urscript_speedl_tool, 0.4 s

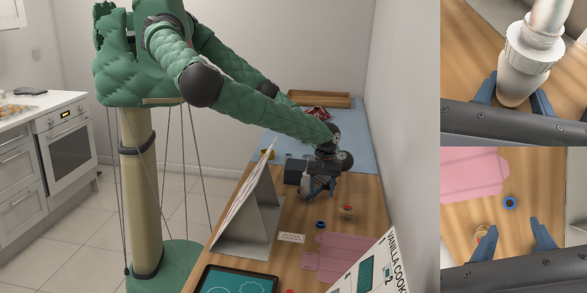R 342 650 1173, -2 100 -7, -97 -1 23, 54. L 325 749 1338, -77 52 -36, -42 0 91, 49. Base. Camera 774, -1 37 93, 100 2 0

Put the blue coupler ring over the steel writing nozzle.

speedl(in_tool([0.038, -0.014, 0.125, 0.01, -0.14, -0.45]), a=5) # right
rq_move(130) # right
speedl(in_tool([-0.001, 0.000, 0.000, 0.00, 0.00, 0.00]), a=5) # left
rq_move(165) # left
set_base([0.000, 0.000, 0.000])
